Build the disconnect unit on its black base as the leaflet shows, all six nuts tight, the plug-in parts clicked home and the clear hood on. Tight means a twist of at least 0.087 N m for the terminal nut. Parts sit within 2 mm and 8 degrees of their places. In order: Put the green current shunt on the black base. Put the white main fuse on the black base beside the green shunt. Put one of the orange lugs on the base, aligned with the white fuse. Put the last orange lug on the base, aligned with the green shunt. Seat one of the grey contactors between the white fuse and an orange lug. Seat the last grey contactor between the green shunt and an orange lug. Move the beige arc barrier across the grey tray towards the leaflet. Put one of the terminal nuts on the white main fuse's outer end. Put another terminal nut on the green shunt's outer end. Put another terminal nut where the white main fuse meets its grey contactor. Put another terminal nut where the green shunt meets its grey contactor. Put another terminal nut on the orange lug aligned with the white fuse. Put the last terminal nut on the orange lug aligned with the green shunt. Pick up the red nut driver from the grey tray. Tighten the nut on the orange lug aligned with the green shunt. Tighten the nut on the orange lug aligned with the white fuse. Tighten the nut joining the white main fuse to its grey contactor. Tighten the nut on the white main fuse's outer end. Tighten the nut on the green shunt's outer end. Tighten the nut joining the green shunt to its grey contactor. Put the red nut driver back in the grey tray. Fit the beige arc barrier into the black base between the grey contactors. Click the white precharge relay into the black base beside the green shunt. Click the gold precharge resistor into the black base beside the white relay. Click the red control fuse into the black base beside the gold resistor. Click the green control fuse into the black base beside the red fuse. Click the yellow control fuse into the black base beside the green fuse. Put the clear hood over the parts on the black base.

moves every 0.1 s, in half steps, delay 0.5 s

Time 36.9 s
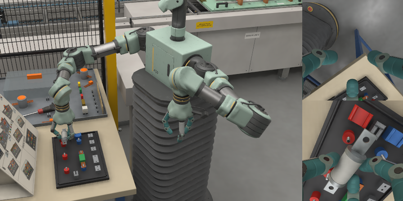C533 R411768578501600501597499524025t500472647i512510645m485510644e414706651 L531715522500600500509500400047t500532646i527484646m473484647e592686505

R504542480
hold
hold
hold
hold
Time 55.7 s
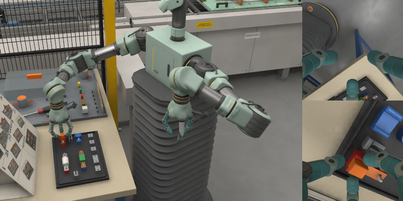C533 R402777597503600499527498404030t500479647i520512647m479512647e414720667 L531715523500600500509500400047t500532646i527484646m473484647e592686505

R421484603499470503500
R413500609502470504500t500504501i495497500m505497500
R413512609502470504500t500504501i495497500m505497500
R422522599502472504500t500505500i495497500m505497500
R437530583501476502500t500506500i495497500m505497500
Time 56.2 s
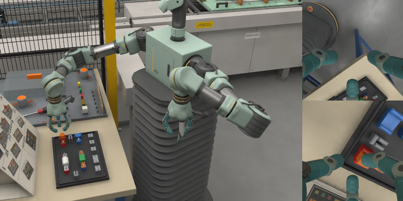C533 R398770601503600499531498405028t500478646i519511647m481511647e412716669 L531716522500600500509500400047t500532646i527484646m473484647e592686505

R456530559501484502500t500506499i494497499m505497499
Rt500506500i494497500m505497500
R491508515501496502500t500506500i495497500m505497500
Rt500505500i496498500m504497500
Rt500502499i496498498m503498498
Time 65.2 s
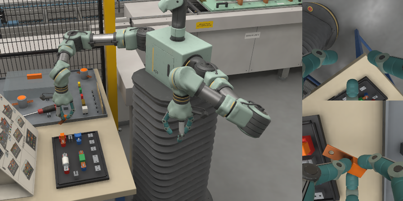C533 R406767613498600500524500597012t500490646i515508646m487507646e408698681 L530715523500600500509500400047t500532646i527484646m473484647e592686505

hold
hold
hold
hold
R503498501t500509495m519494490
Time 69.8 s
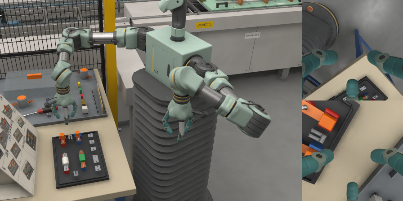C533 R401764615497600502471498596060t500462646i533519647m467519647e408692683 L530715523500600500509500400047t500532646i527484646m473484647e592686505

hold
hold
R499498503
hold
hold
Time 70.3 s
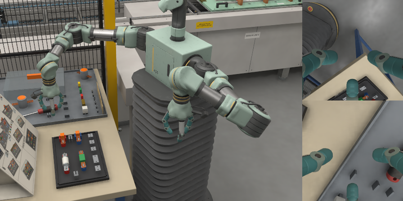C533 R384765629497600502470497595062t500461646i534519647m466519647e409692693 L531715523500600500509500400047t500532646i527484646m473484647e592686505

B502496500
B507485501
B512474503
B514469504
B511476503
hold
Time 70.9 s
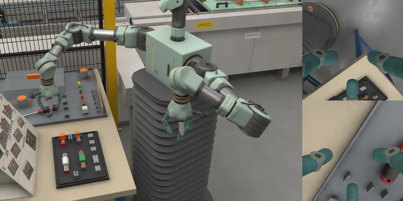C533 R383766630497600502470497595062t500461646i534519647m466519647e409692694 L531715523500600500509500400047t500532646i527484646m473484647e592686505

hold
hold
hold
hold
R491508508499500498500
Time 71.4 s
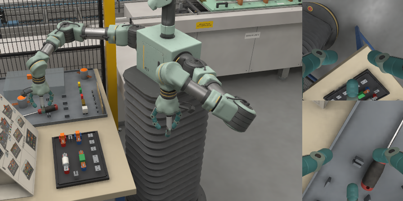C533 R370767636498600502469498595062t500461646i534519647m466519647e399692699 L518715530501600500509500400047t500532646i527484646m473484647e582686511

hold
hold
R504494500
hold
hold
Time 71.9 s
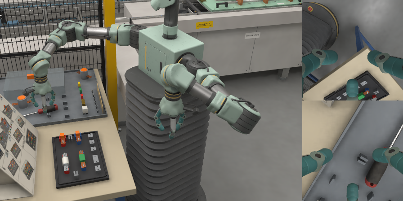C533 R373765634496600502469497595062t500461646i534519647m466519647e399692698 L522716528500600500510500400047t500532646i527484646m473484647e583686511

hold
hold
R477498521
R455494542499498498500
R425490568
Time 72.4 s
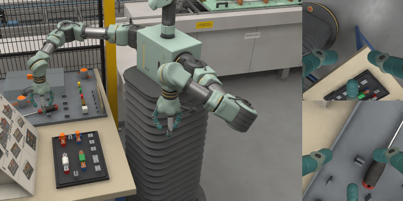C533 R373765635497600502469497595062t500461646i534519647m466519647e398692699 L521715529500600500510500400047t500532646i527484646m473484647e583686512

R405488583
R393488595497498499500
R387490600497498497500
R385492601497496497500
R388496597
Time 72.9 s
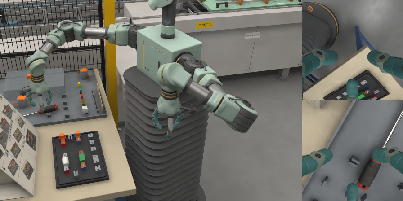C533 R368765638497600502469497595062t500461646i534519647m466519647e398692700 L521715529500600500510500400047t500532646i527484646m473484647e583686512

R403506586499496498500
R423514569
R452514545
hold
hold
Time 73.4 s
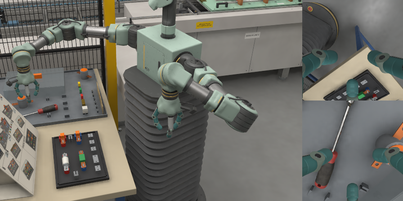C533 R345764658500600500467500594062t500461646i534519647m466519647e399692702 L521715529500600500510500400047t500532646i527484646m473484647e583686512

hold
hold
hold
hold
hold
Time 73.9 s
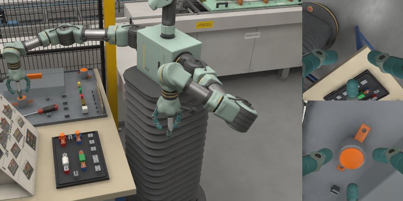C533 R334766666500600500466501594062t500461646i534519647m466519647e398695695 L521715529500600500510500400047t500532646i527484646m473484647e583686512

R504498500
hold
hold
R504496500
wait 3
R507520501500498500500
R510544502500496500500
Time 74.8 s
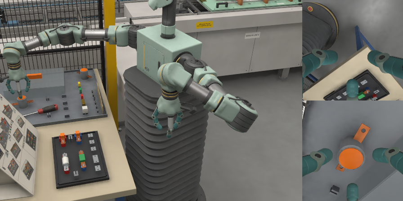C533 R334766666500600500466500594062t500461646i534519647m466519647e398695696 L521715529500600500510500400047t500532646i527484646m473484647e583686512

R510562502
R507562501
R504544500
hold
R503506501
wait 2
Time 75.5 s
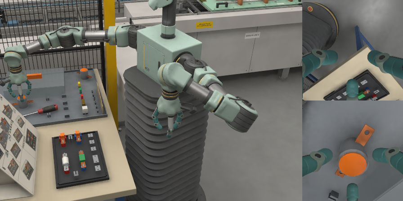C533 R335774666500600500464500593062t500461646i534519647m466519647e398699695 L521715529500600500510500400047t500532646i527484646m473484647e583686512

Rt500503500i496498500m504498500
Rt500511500i490494500m511494500
Rt500511500i490494500
Rt500502500i497499499m503498499
Rt500508497i488493495m512493495
Rt500518493i477487489m523487488
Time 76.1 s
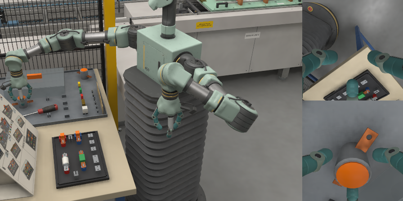C533 R335777666500600500464500593061t500462646i533519647m467519647e398701694 L521715529500600500510500400047t500532646i527484646m473484647e583686512

Rt500523490i471483484m529483483
Ri472484485
Ri473485485m528484485
hold
hold
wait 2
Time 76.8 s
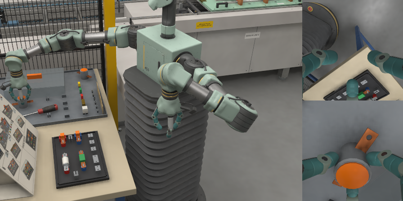C533 R335778666500600500464500593041t500471645i525514646m475514646e398702694 L521715529500600500510500400047t500532646i527484646m473484647e583686512

R505492502
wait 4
R507470497500502500500
R511446491500506500500
R528430468500518500500
R544432446500530500500
R559446426500540500500
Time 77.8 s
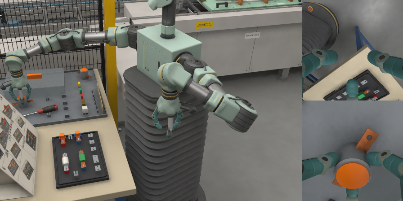C533 R335777667500600500464500593041t500471645i525514646m475514646e398701695 L521715529500600500510500400047t500532646i527484646m473484647e583686512

R566458416500546500500
R568470416500548500500
R567476414500548500500
R567482414500548500500
R567484414500548500500
